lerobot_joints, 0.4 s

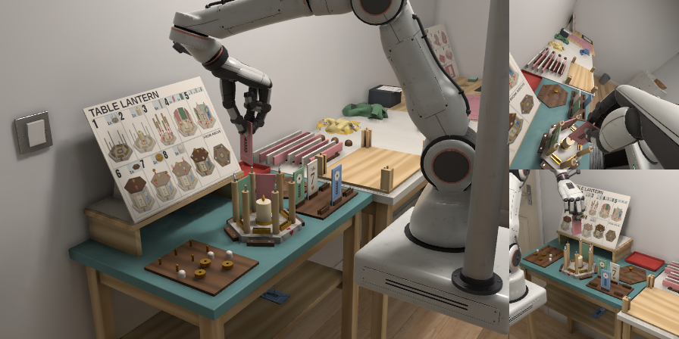R joints -19 20 85 -74 125 87, 569 40 293, 0 -5 -100, -35 -94 5, 0, tips 21 55 176, 34 75 178, 9 76 178, -14 59 83, -30 57 77. Torso joints 530. Base. Camera -338 1160 720, 58 -73 -35, -79 -61 -3
{"j1.pos": -18.9, "j2.pos": 20.3, "j3.pos": 85.0, "j4.pos": -74.5, "j5.pos": 125.0, "j6.pos": 87.2, "grip.pos": 0, "thumb_x.pos": 21.3, "thumb_y.pos": 54.6, "thumb_z.pos": 176.2, "index_x.pos": 34.4, "index_y.pos": 74.9, "index_z.pos": 178.2, "middle_x.pos": 8.7, "middle_y.pos": 75.7, "middle_z.pos": 178.1, "ring_x.pos": -13.6, "ring_y.pos": 58.6, "ring_z.pos": 82.8, "little_x.pos": -29.9, "little_y.pos": 57.3, "little_z.pos": 77.1, "t1.pos": 529.7, "forward.pos": 0.0, "left.pos": 0.0, "turn_left.pos": 0.0}

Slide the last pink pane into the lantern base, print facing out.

{"j1.pos": -19.5, "j2.pos": 27.9, "j3.pos": 80.9, "j4.pos": -70.3, "j5.pos": 127.2, "j6.pos": 95.4, "grip.pos": 0, "thumb_x.pos": 22.4, "thumb_y.pos": 64.2, "thumb_z.pos": 173.1, "index_x.pos": 32.6, "index_y.pos": 70.1, "index_z.pos": 176.2, "middle_x.pos": 8.9, "middle_y.pos": 71.4, "middle_z.pos": 175.7, "ring_x.pos": -13.8, "ring_y.pos": 58.8, "ring_z.pos": 82.0, "little_x.pos": -29.2, "little_y.pos": 57.3, "little_z.pos": 77.2, "t1.pos": 529.8, "forward.pos": 0.0, "left.pos": 0.0, "turn_left.pos": 0.0}
